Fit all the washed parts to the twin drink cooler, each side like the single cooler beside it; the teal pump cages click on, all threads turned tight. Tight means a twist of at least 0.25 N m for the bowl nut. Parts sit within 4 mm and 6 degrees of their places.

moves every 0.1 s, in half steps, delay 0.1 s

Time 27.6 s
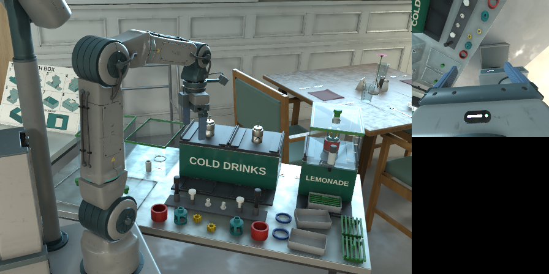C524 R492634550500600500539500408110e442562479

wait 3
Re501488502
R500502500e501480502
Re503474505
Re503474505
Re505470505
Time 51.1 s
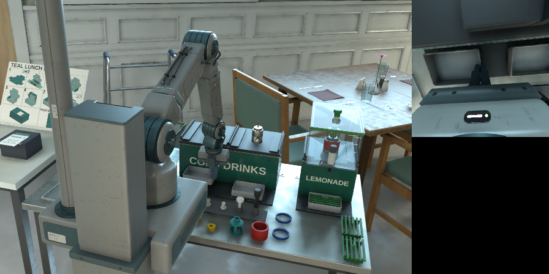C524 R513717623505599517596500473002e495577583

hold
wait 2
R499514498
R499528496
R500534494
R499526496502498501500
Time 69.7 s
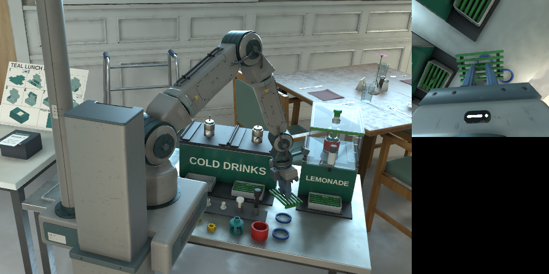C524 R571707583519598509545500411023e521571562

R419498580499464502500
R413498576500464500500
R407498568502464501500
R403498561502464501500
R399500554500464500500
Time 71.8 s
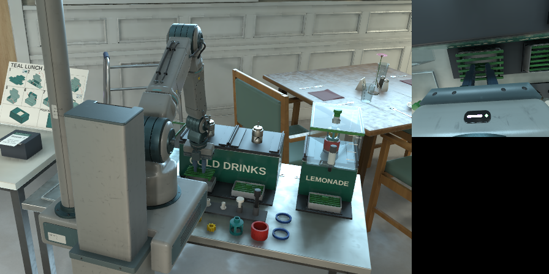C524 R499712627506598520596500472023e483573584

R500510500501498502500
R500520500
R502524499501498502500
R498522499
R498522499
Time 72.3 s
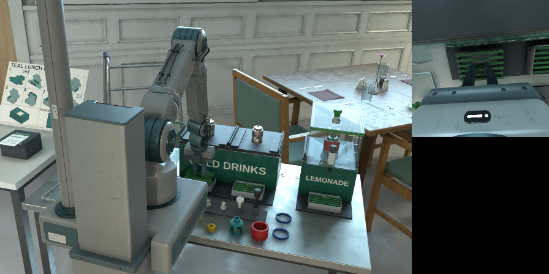C524 R499716627504598521596501473023e487576585

R500526500
R502526501
R500524500
hold
hold
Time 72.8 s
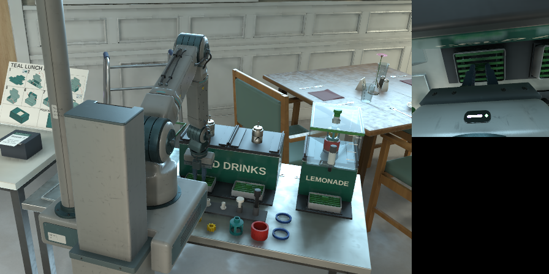C524 R499721627505598520596501473023e488581587

R500502500
hold
R500502500500500500513
hold
hold
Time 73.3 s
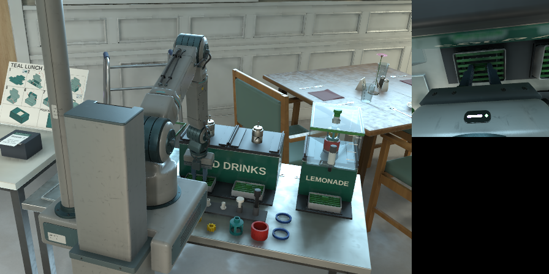C524 R499722627505598520596501473036e488581587

hold
R500498500
R500480500
R503462497
R511456482498502499500
R524464463498506499500
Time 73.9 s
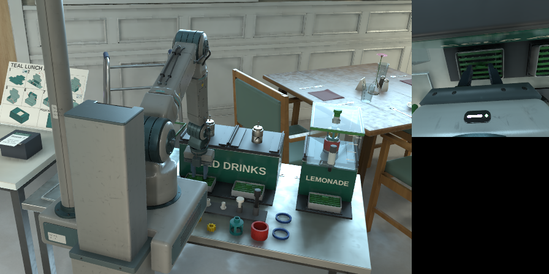C524 R500716626505598520596501473036e488576584

R542474437496510501500
R556478416495512503534
R561482403493514502500
R562484401493516502500
R564486401493518502500
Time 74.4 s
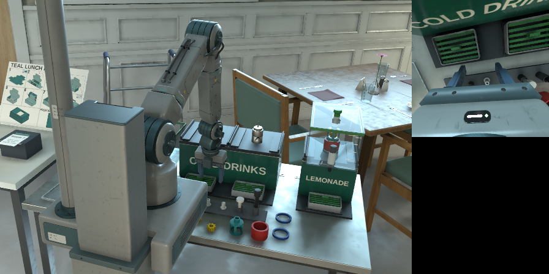C524 R513710605505599515593501462070e500567574

R566488400493520502500
R566492400493520502500
R567496404493518502500
R572500408493518504500
R578504411493518504500
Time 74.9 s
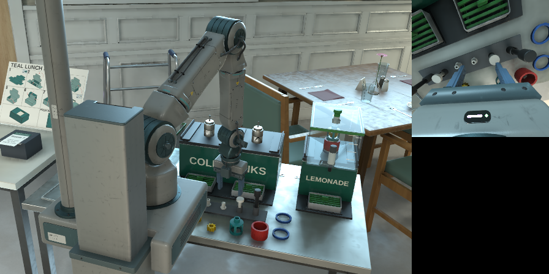C524 R530708581505599509585501448070e516563560

R582510417493520504500
R587516424493520504500
R591520429493518504500e551526466
R594524434495516503500e548532469
R595528439495516503500e548538469
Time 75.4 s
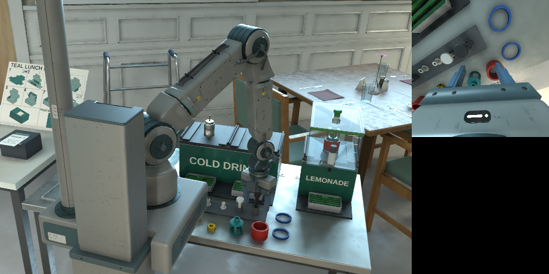C524 R552712561502600503576500434070e530568549

R592530444495514503500e547542471
R574530458497510503500
R550528470498508501500
R523518485
R507506496
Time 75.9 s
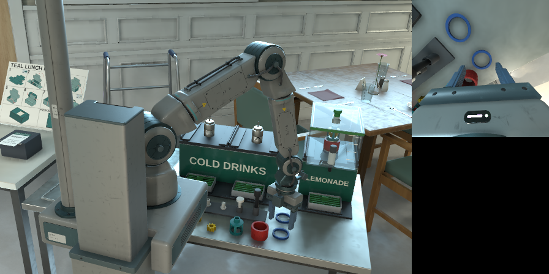C524 R568719551500600500569500428070e539577544

hold
hold
hold
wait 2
R500520500
R500542500
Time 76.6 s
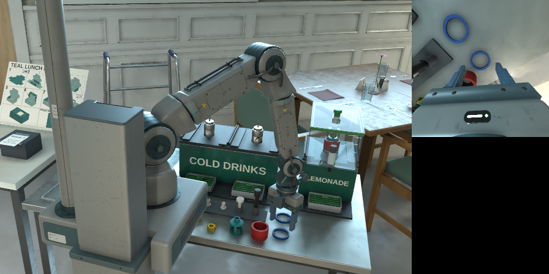C524 R568720551500600500570500428070e540578544

R500552500
R500544500
R500526500
hold
hold
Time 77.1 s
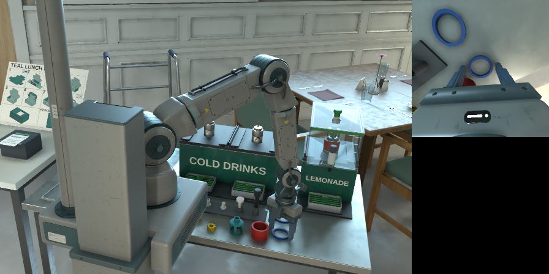C524 R568729552500600500570500428070e543586545

R500498500500500500460
R500500500500500500460
R500500500500500500460
R500500500500500500490
R500500500500500500490
R500500500500500500490
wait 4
R500478500
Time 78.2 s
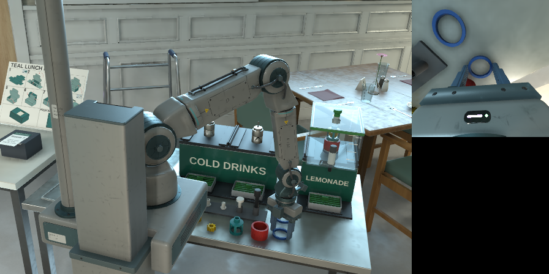C524 R568729552500600500570500428056e543586545

R500452506
R505428528500496500500
R506420553500492500500
R506422576500490500500
R503426588500488500500
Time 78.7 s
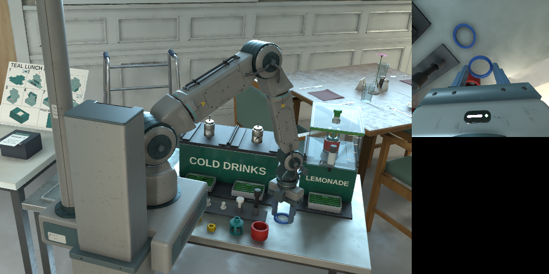C524 R569713561500600500573500431056e534574549

R498430593500488500500
R492430593500486500500
R486430591500484500500
R485430593500484500500
R483432593500484500500
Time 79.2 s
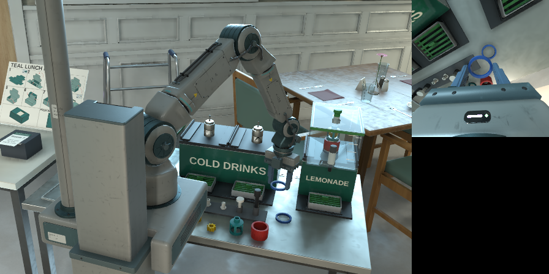C524 R567695584500600500581500441056e520566558

R483434593500484500500
R485434593500484500500
R487434594500484500500
R487434594500484500500e466500526
R486432591500484500500
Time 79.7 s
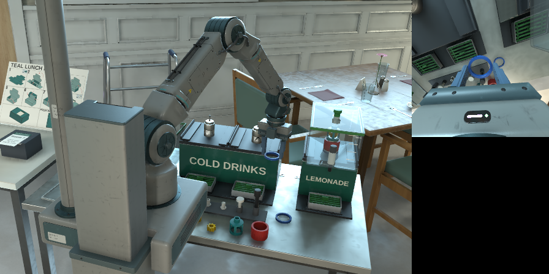C524 R564678608500600500588500453056e511563565

R485432593500484500500
R487434594500484500500
R484440597500484500500
R483448601502486501500
R481466601502486501500
